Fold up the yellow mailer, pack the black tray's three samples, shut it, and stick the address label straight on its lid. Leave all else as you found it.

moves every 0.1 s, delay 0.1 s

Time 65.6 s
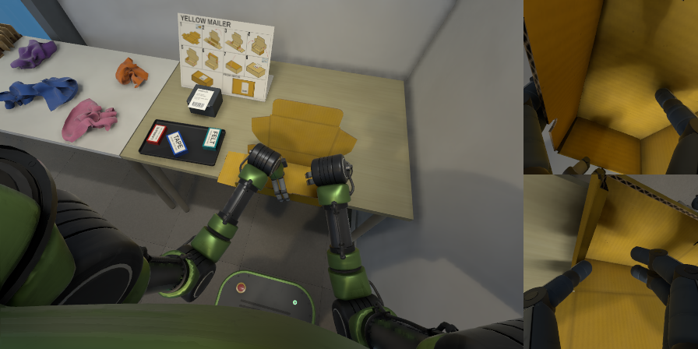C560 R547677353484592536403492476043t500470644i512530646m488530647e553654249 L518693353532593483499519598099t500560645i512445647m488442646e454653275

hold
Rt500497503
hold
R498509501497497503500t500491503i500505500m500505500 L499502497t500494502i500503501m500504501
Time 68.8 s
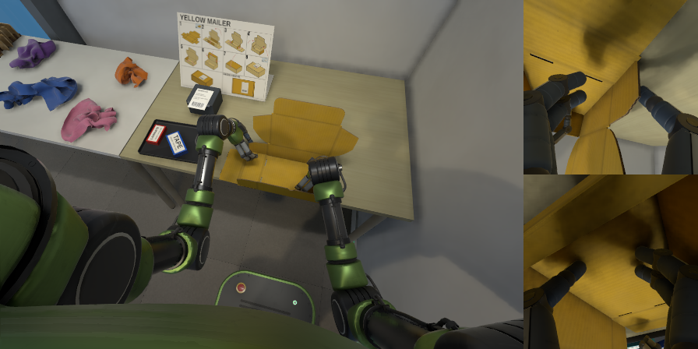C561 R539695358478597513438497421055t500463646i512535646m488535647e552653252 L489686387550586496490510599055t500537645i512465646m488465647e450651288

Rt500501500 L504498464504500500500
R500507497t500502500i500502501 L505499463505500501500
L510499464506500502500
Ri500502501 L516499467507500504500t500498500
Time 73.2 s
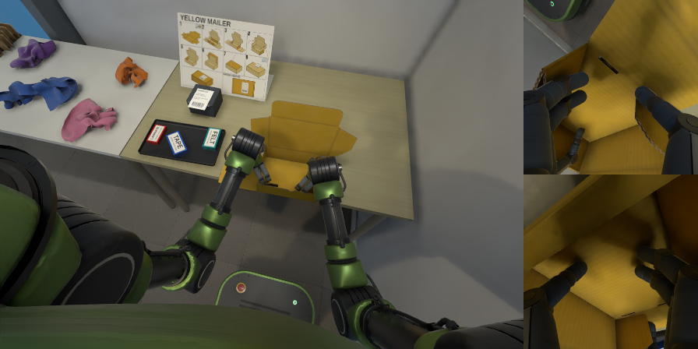C561 R539695358478597512439496421055t500464645i512537647m488535647e552653253 L498689363528595488461523589054t500537646i512467646m488465647e454653278

L483495499505499502500i500495501
L468491501509501504500
Rt500498501i500505502 L459489502512504505500i500494501
L457488502514508507500i500495500
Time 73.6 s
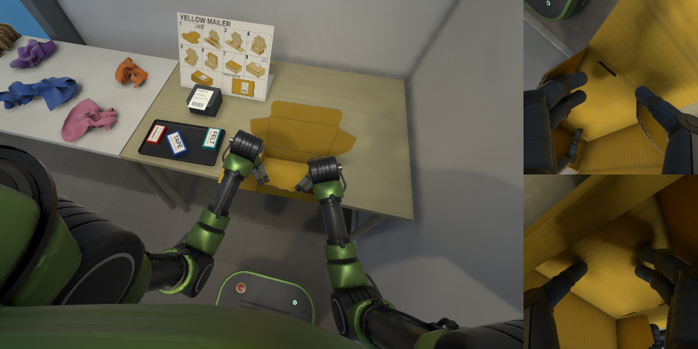C561 R539695358478597512439496421054t500465645i512537647m488535647e552653253 L494687363526596493460518590055t500537646i512466647m488465646e452653276

Rt500497501i500504501 L459488500514512509500
Ri500504501 L468489499512512508500i500500499
L480493499507509506500i500502500
Ri500504501
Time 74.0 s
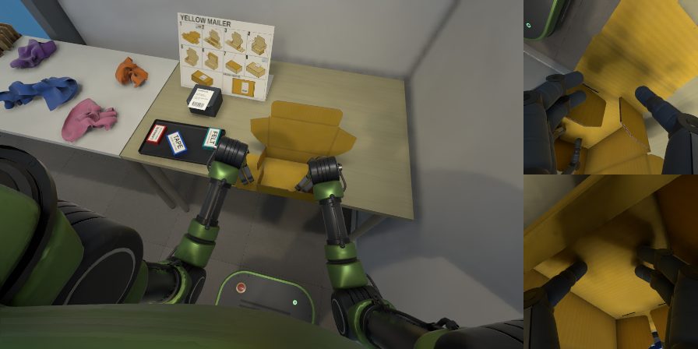C561 R539695358478597512439496421055t500464646i512537647m488535647e552653253 L482684364518598504471501596056t500537646i512463647m488465646e448654267

Rt500497500 Li500502500
Ri500503501
hold
hold
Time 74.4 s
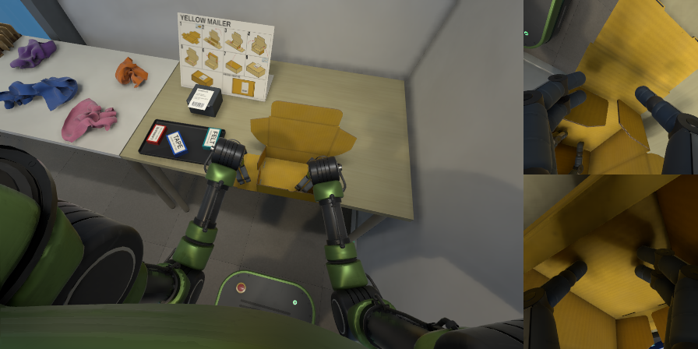C561 R539695358478597512439496421055t500464645i512537647m488535647e552653253 L481684363517598505472500596055t500537646i512464647m488465646e448654267

Rt500496500
Rt500496501 L500500500
Ri500502502 L500501501
hold
hold
Ri500502501
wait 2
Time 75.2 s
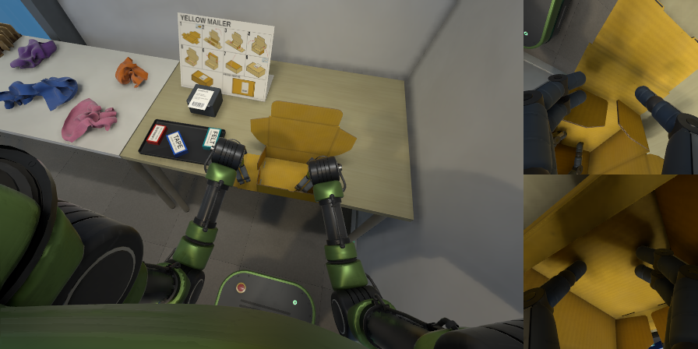C561 R539695358478597512439496421055t500464646i512536647m488535647e552653253 L481684364517598505472500596055t500537646i512464647m488465646e448654267

L491499496509499504500
L481499491517498509500
Rt500496500 L472499486524497513500
Ri500501501 L468498484527496515500
L467498484528496515500
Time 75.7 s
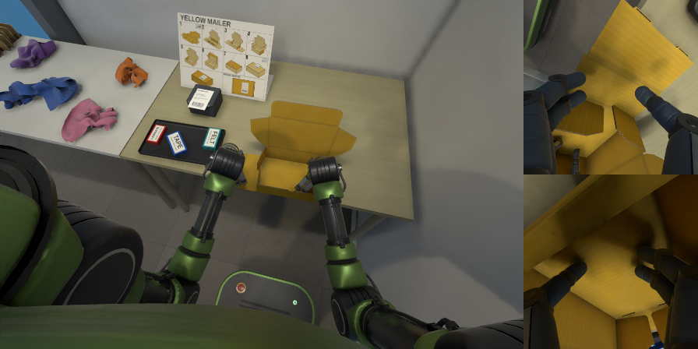C561 R539695358479597512439496421055t500464646i512537647m488535647e552653253 L476684362510598518471486595055t500537646i512464647m488465646e445654258

Ri500501501 L468498485528496515500
L469500486528497515500
L472504486528497515500
L482515489525497514500
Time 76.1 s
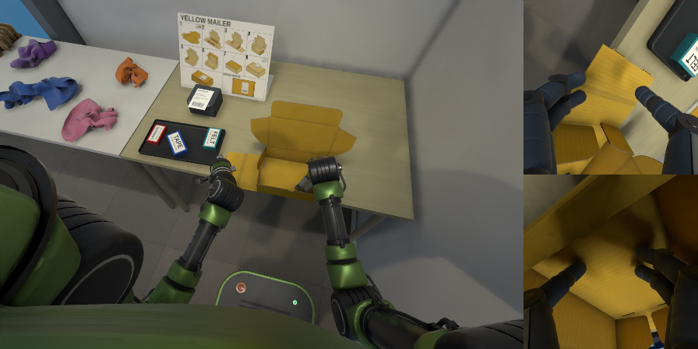C561 R539695358478597512439496421055t500463645i512536646m488535647e552653253 L465683359493589546471454584055t500537646i512464647m488465646e435650242

L494526494523498512500
L505533500519498510500
L511534505516499508500
L512525513512499506500
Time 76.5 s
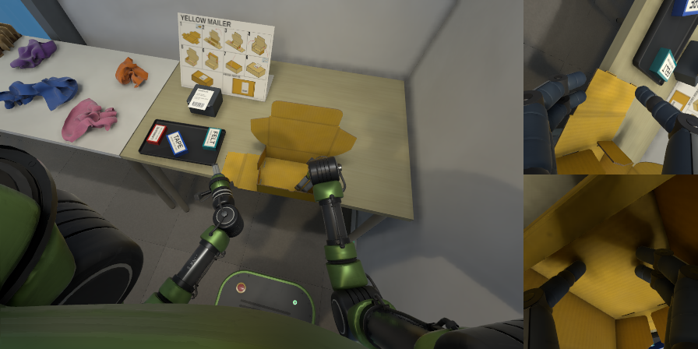C561 R539695358478597512439496421055t500463645i512536646m488535647e552653253 L461690357479571567477430567055t500537646i512464647m488465646e428648239

Rt500497501 L510515520
L506505524
L502498523
Rt500497501 L495490514
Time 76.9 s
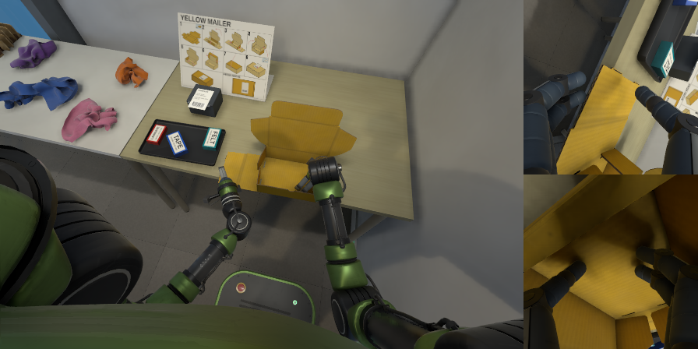C561 R539695358478597512439496421055t500463645i512536646m488535647e552653253 L464695362476564573480423561055t500537646i512464647m488465646e431650243

L488484505
L488476498498499499500
Ri500500502 L491471496495498498500m500503500
L499466497490499494500
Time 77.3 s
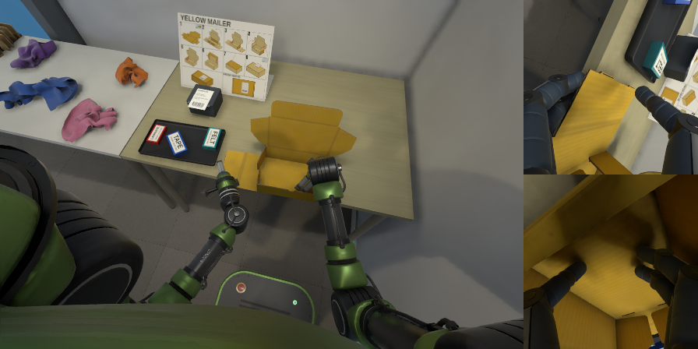C561 R539695358479597512439497421055t500463646i512536646m488535647e552653253 L461691365476565572480424561056t500537646i512464647m488463647e433650243

L506465498485500490500
L511469500482504485500
Rt500498500i500501501 L515474501480507481500m500503500
L516481502480509479500
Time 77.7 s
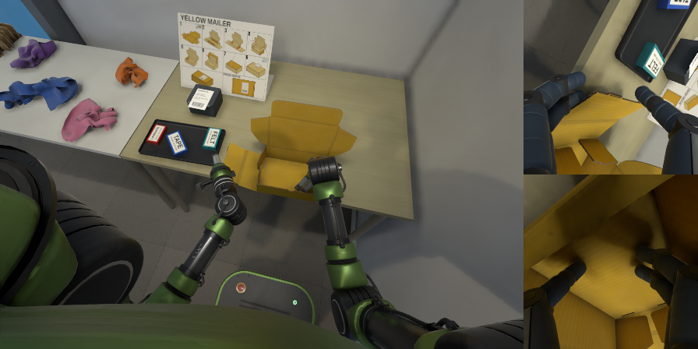C561 R539695358478597512439496421055t500463646i512536647m488535647e552653253 L462682364482576563473435571056t500537646i512464647m488464647e434650242

L518485502481510477500
L518491501482511476500
L518494502483511475500
L518497502483511474500
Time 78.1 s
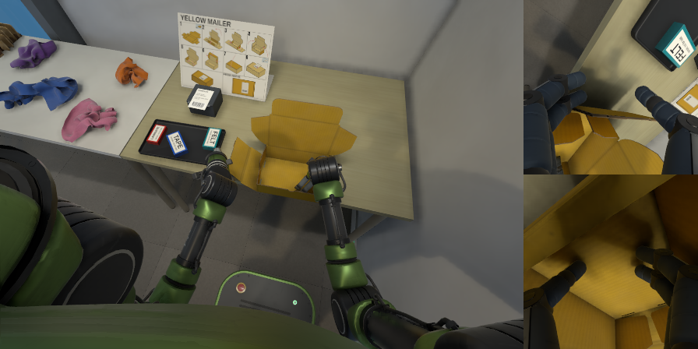C561 R539695358478597512439496421055t500463646i512536647m488535647e552653253 L468677364510589544468461586055t500537646i512464647m488465647e441652245

L519498503483510474500
L520499503482509474500
L521500503481508475500m500500499
L523500504480508476500
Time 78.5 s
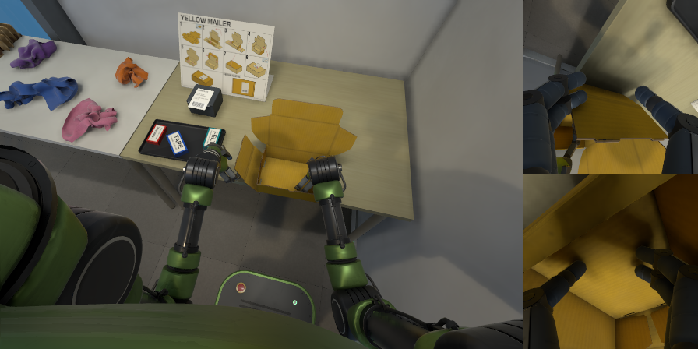C561 R539695358478597512439496421055t500463646i512536647m488535647e552653253 L473677364534590527469483594055t500537646i512464647m488466647e445653251

L523500504480507477500
L517499504485505483500m500499500
Rt500498500 Lm500499501
hold
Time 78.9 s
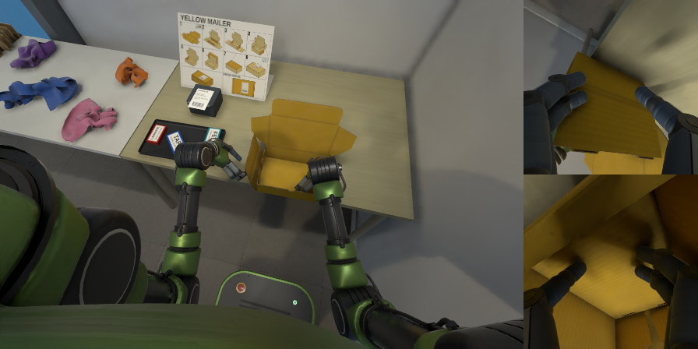C561 R539695358478597512439496421055t500463645i512536647m488535647e552653253 L480677364557582506476510597055t500537646i512464647m488466646e447654262

Lm500498501
Ri500500501
hold
L502500499499500500500
L506502500492502500500
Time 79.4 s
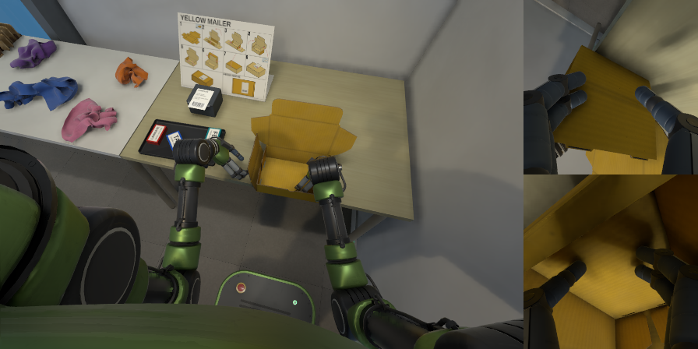C561 R539695358478597512439496421055t500463645i512536647m488535647e552653253 L481677365560580503477514596055t500537646i512464647m488465647e447654264

L511504500485504499500m500498500
Rt500499501 L515506501478505499500
L517507501475505499500m500498500
L521505502475504500500
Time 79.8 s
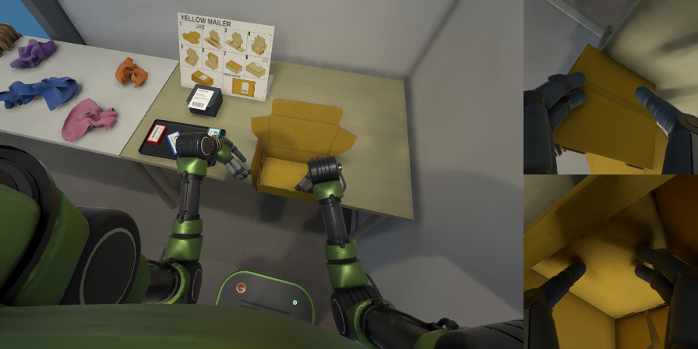C561 R539695358478597512439496421055t500463645i512536647m488535647e552653253 L484678364560579491480525595055t500537646i512464647m488465647e448654270

Ri500499500 L525503504477502501500
L529500507481498503500
L530499508486494504500
L527499508492487505500
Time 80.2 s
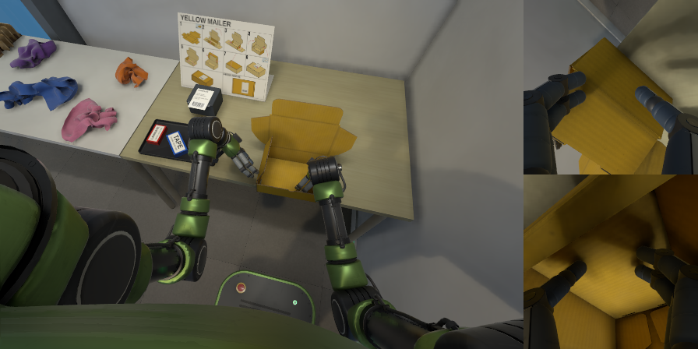C561 R540695358479597512439497421055t500464646i512536646m488535647e553653253 L490679365560574470483549586056t500537646i512464647m488464646e450652284

L522501506498481506500
L516501505503477507500m500500501
Ri500498501 L512502504507475507500
L511503503509475508500m500501500
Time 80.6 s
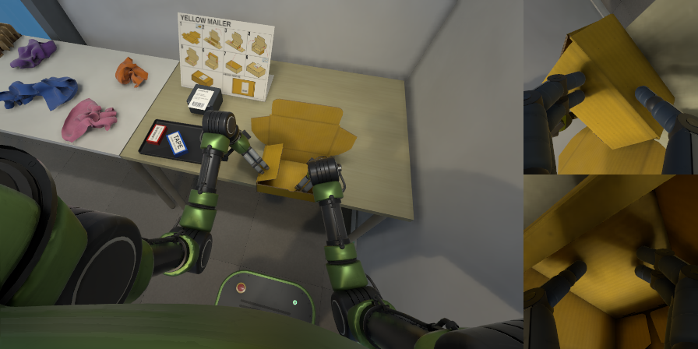C561 R539695358479597513439497421055t500464646i512536646m488535647e552653253 L497679367560576474467553578057t500537646i512463646m488463647e452651287

L510504502511476510500
Rt500498500 L509505502512477511500m500501500
L508505501513478512500i500503501m500501500
L507505501513479513500
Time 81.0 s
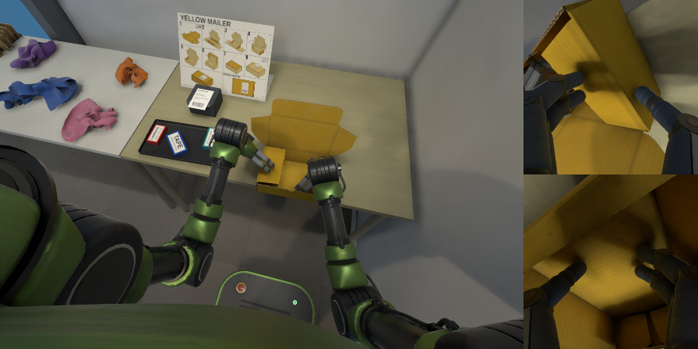C561 R539695358479597513439497421055t500463646i512536646m488535647e552653253 L500680369556583497443541571057t500537646i512463646m488464647e453653281

L507505500513480514500
Ri500498502 L507506500513481515500i500503500
L506508499512482517500
L505509499512482518500i500503499
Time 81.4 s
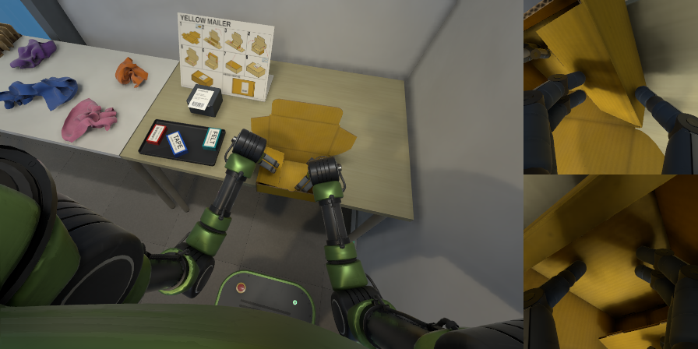C561 R539695358478597512439496421055t500463645i512536646m488535647e552653253 L502682370540589521422521559056t500537646i512464647m488464647e454653276

Ri500498501 L504510499511482518500
L503511498510481517500
Rt500499501 L502513498508480516500
L498515498504481511500
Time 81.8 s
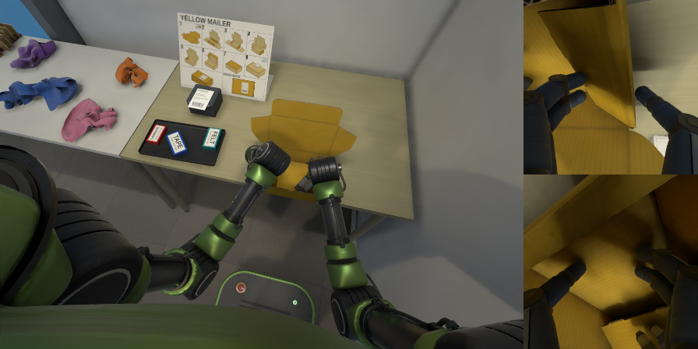C561 R539695358478597512439496421055t500463645i512536647m488535647e552653253 L503684370521591535411502546055t500537646i512465646m488464647e456653276

L494517499501482505500
L489518500498486499500
L487517501496490496500
L489513500496494496500
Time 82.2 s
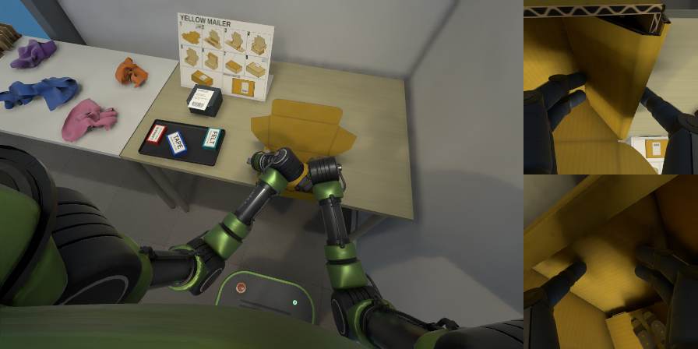C561 R539695358478597512439496421055t500463646i512536647m488535647e552653253 L501690369506592539404495527055t500537646i512465646m488464647e459652279

Li500501501
Rt500499500i500497501
Li500501501
hold
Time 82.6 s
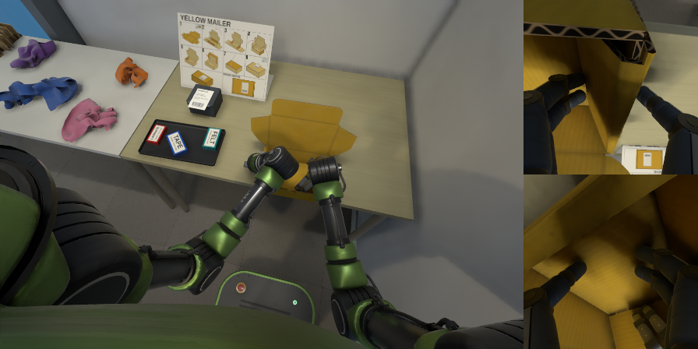C561 R539695358478597512439496421055t500463646i512536647m488535647e552653253 L499692369507593537403498523055t500537646i512465647m488464647e458652279

hold
L500501500499500501500t500495500i500501500m500505500
Ri500497500 L501502500497500501500
L501502500496500501500t500495500m500505500
L501502500496500501500t500495500m500505500
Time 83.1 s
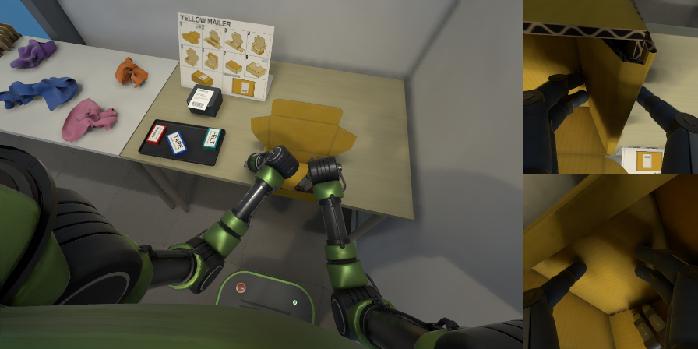C561 R539695358478597512439496421055t500463645i512536647m488535647e552653253 L499693369507594535403498523049t500532646i512464647m488468647e459652280

L500502499496500501500t500495500m500502500
L500501500t500495500m500500499
L500500500498500500500t500495500
Ri500496501 L500500500499500499500t500495500
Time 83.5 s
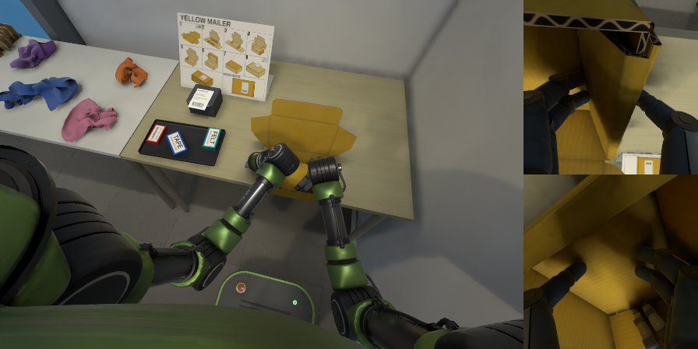C561 R539695358478597512439496421055t500463645i512536646m488535647e552653253 L499693369506595532403499523043t500527646i512464647m488469646e460652281

L500500500499500499500t500495500
L500500500499500499500t500495500m500500501
L499500500499501498500t500495500
L499499500498501496500t500495500
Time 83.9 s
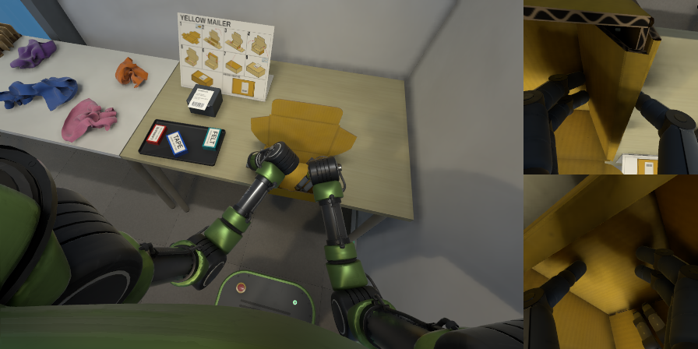C561 R539695358478597512439496421055t500463645i512536646m488535647e552653253 L499693369507595530403500523038t500521646i512464647m488468647e460652281

L498500500498502495500t500495500
L498499500498502494500t500495500
L498500500499502494500t500499499m500502499
L498500500499502494500t500492496i500509498m500509498
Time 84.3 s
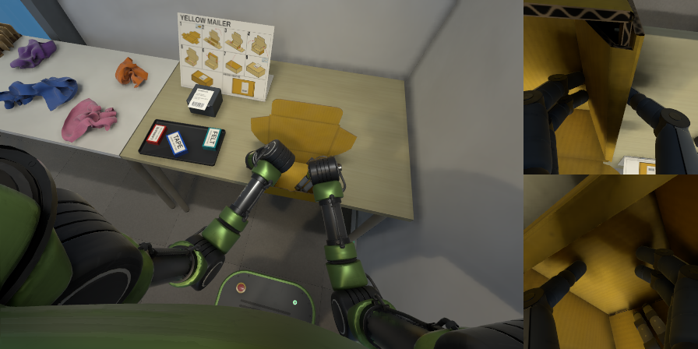C561 R539695358478597512439496421055t500463645i512536647m488535647e552653253 L499693369513595528403506525034t500517646i512464647m488467647e459652281

Ri500496501 L498500500498502494500t500484493i500516497m500516496
L497499500498502494500t500479490i500520495m500519495
L498499500498502494500i500514497m500514496
Ri500495501 L499498500499502494500t500480491i500512497m500514497
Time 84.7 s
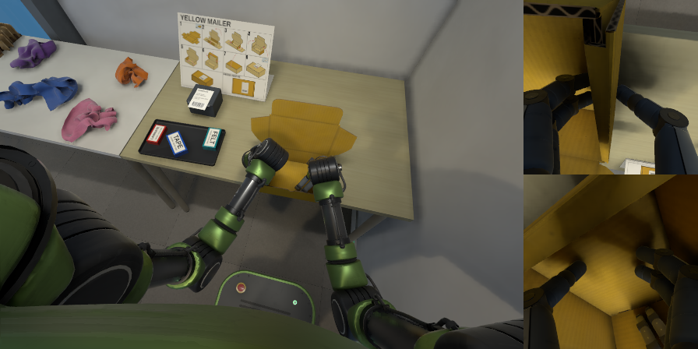C561 R539695358479597512439496421055t500463645i512536647m488535647e552653253 L498693369519595526404512527021t500512643i512473645m488476645e457652279

L499498500499502494500
L499498500499502494500t500482492i500513497m500514496
L499498500498502494500
L499498500498502494500
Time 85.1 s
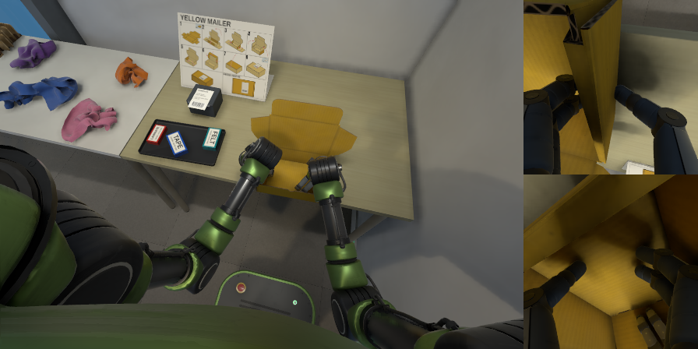C561 R539695358478597512439496421055t500463645i512536647m488535647e552653253 L498693369526594524406518528020t500511643i512472646m488475646e456653279

L499498500498502494500
L499498500499502494500
L499497499499502494500
Ri500495500 L499497499499502494500
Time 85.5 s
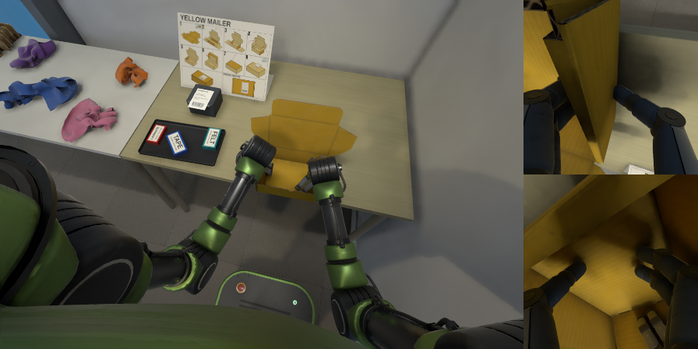C561 R539695358478597512439496421055t500463645i512536647m488535647e552653253 L497693370532592522408525530016t500509643i512474646m488477646e455653278

L499497499498502494500t500483492i500513496m500516495
Rt500500501 L499498500498502494500
hold
hold
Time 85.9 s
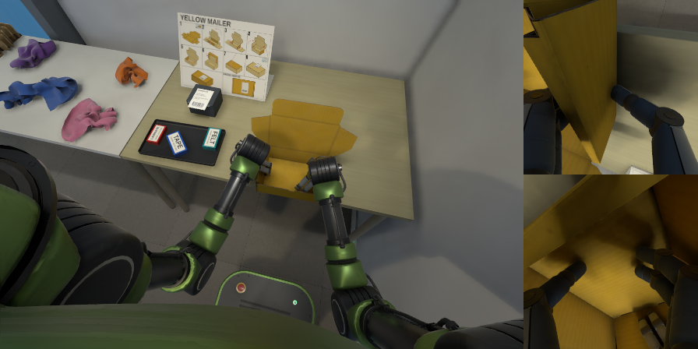C561 R539695358479597512439496421055t500463646i512536646m488535647e552653253 L497693370537591520410530531012t500507642i512477646m488479646e454653278

L501498499500501498500
hold
hold
hold
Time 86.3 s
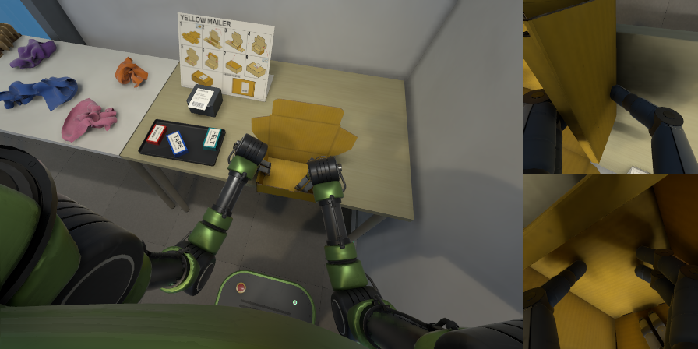C561 R539695358479597512439497421055t500463646i512536646m488535647e552653253 L497693370539590519411532532010t500507642i512478645m488480646e453653277

hold
hold
Rt500499500 L503498499502498507500
L505498498504496514500
L507498498505494520500t500485494i500510497m500514495
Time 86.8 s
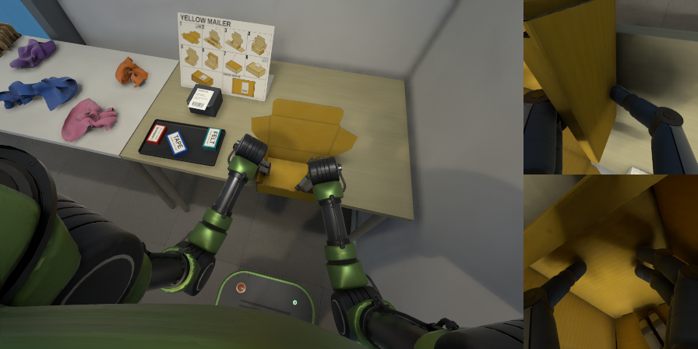C561 R539695358479597512439497421055t500463646i512536646m488535647e552653253 L497693370538590520410531532010t500507642i512479645m488480645e454653277

L508498497506494522500
L508499497507494523500t500483492
L508500498507494522500t500482491m500511496
L506500498t500481490i500507498
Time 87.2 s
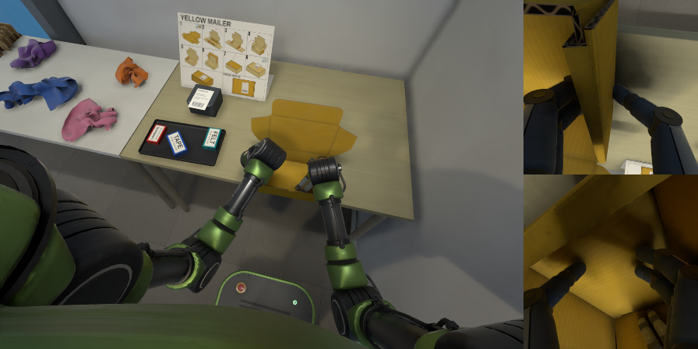C561 R539695358479597512439497421055t500463646i512536646m488535647e552653253 L498693370513595528404506526009t500509644i512481645m488483645e459652280

Ri500495501 L504500499502499506500i500506498
Rt500501500 L502500499500501499500
L501500499499502495500
L501500500498502493500
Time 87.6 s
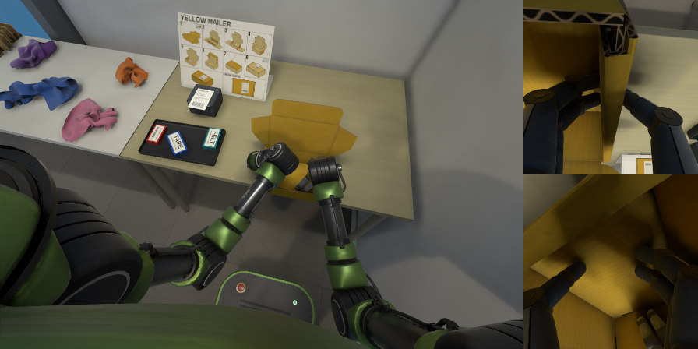C561 R539695358479597512439496421055t500463645i512535646m488535647e552653253 L498693369505595531403497524009t500509645i512482644m488484644e460652281

L500500500498502493500
L500500500498502493500
L501499499498502493500t500480490i500505499m500508498
L500499499498502492500
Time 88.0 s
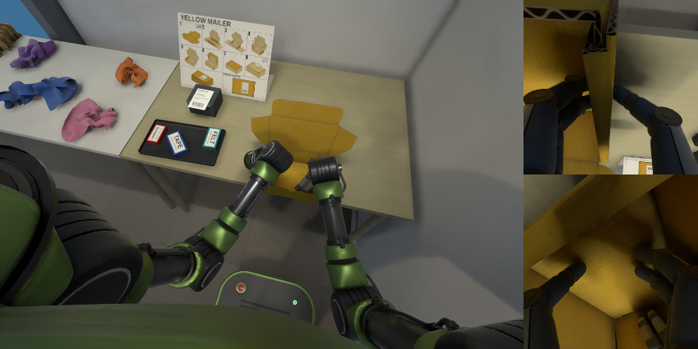C561 R539695358479597512439496421055t500463645i512536647m488535647e552653253 L498693370512595529404504526008t500508644i512482644m488484644e458652280

L500499499498503492500t500481490m500509497
L500499499498503492500i500506498
L501499500498503493500t500482490m500510496
L501499499i500507498
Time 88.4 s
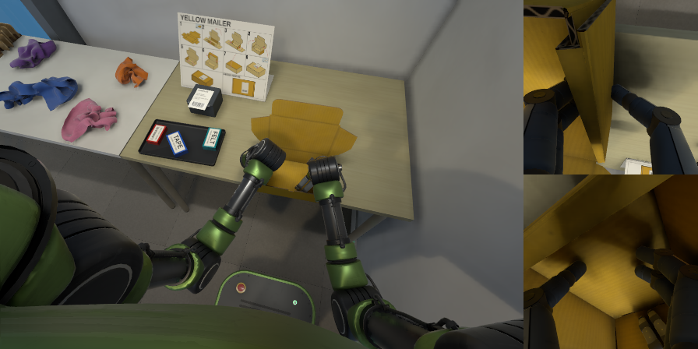C561 R539695358479597512439496421055t500463645i512536647m488535647e552653253 L497693370520594526405513528008t500507644i512481645m488483645e456653279

hold
hold
L502498499500500499500t500481490i500508497m500512496
hold
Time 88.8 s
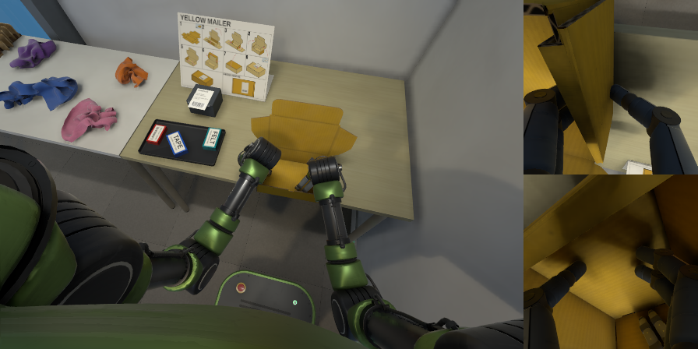C561 R539695358479597512439496421055t500463645i512536647m488535647e552653253 L497693370524594525406517530006t500506643i512482645m488483645e456653278

hold
Li500507498
Rt500501501 Lm500512496
L503498499500501499500
L502498499500502498500
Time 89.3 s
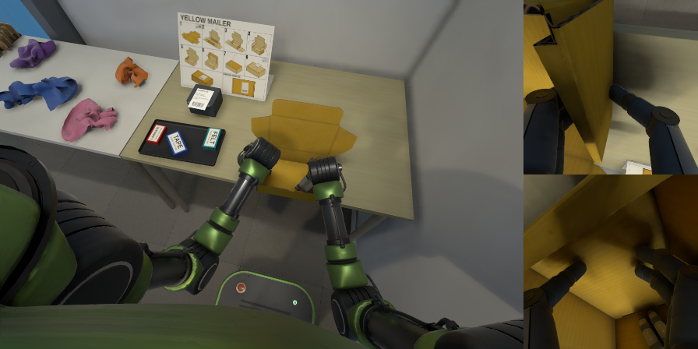C561 R540695358479597512439496421055t500463646i512536647m488535647e552653253 L497693370525594525406517529004t500505643i512483644m488484645e456653278

Ri500494500 L500499499499502497500
L499499499499503496500
Rt500501500
L500498499500501501500
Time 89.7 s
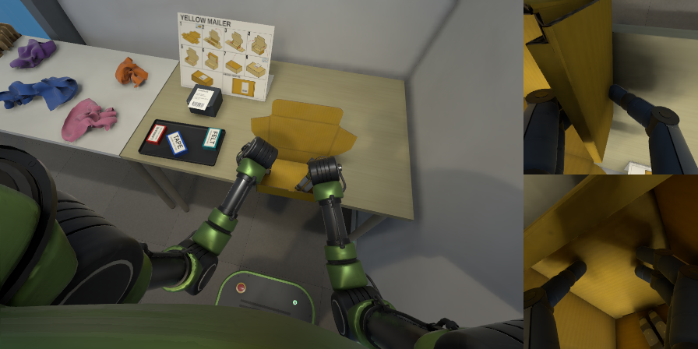C561 R539695358479597512439497421055t500463646i512536647m488535647e552653253 L496694370528593523407520532004t500504643i512482645m488484645e455653278

R500502498 L502498499502499506500
R500487498 L503498499503498509500
R500471498 L503499499503497511500
R500454499i500498500 L503499498503497511500t500484492
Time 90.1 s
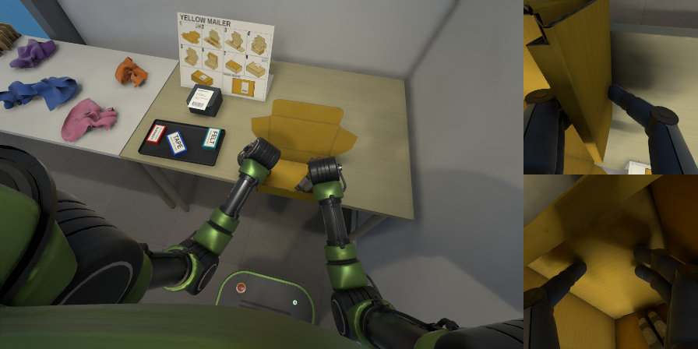C561 R539694357479597512439496421053t500464646i512532647m488535647e552653252 L497693369523594525406515531004t500504643i512482645m488483645e455653277

R500446499t500499500i500503500 L502499498503497510500t500489495i500505499m500509497
R500445499i500504500
R500452499i500504500
R500467499 Lt500488494m500510497
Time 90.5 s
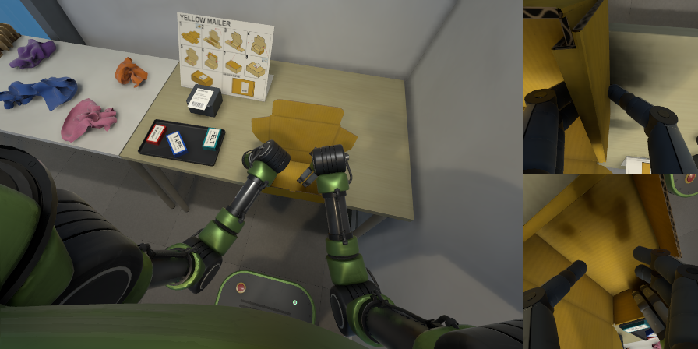C561 R539678357479597512438496421054t500464646i512533647m488535647e552652255 L497693369513595528404505529005t500504644i512481645m488483645e457652279

L500500499
hold
hold
hold
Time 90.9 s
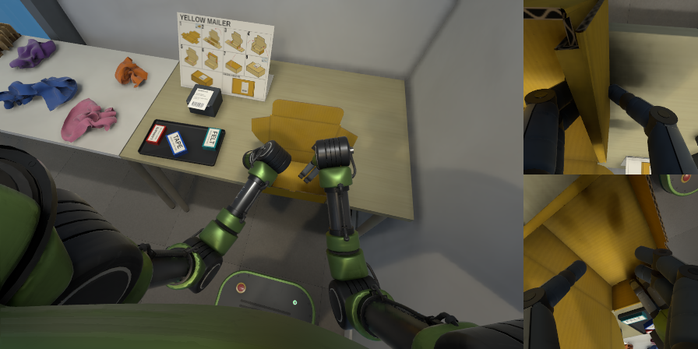C561 R539672357478597512438496421055t500463646i512535647m488535647e551652258 L497693369512595528404504529005t500504644i512481645m488483645e457652279

hold
hold
hold
R500499498
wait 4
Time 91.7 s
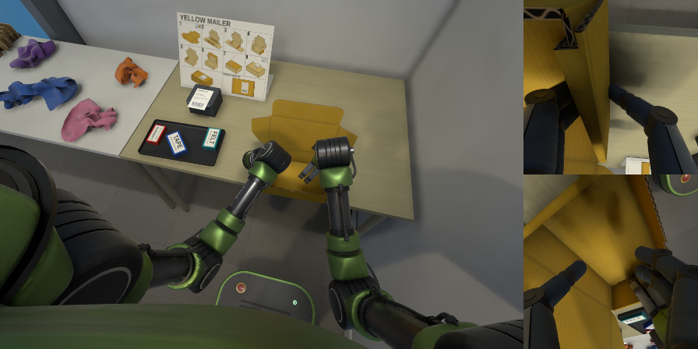C561 R539672357478597512438496421055t500463646i512535647m488535647e551652258 L497693369512595528404504529005t500504644i512481645m488483645e457652279

B506504501
B518512502
B531521504
L498502504500500500500t500487493i500507498m500511496 B539527505
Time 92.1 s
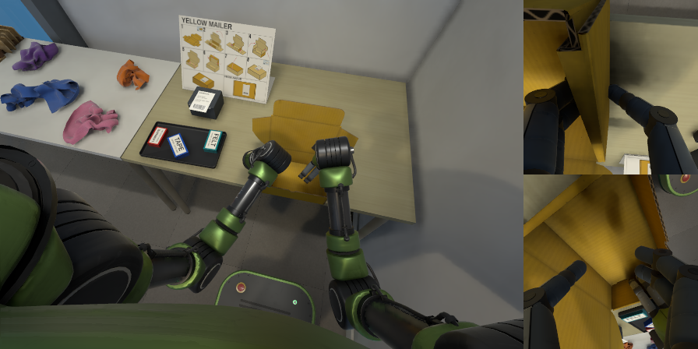C560 R539671358478597513438496421055t500463646i512535647m488535647e551652259 L496693371512595529404504529005t500504644i512481645m488483646e457653280

Lt500485492i500508498m500513495 B541528505
Lt500488494i500506499m500511496 B537525505
Lt500486493i500507498m500512496 B526517504
Lt500484491i500509497m500514495
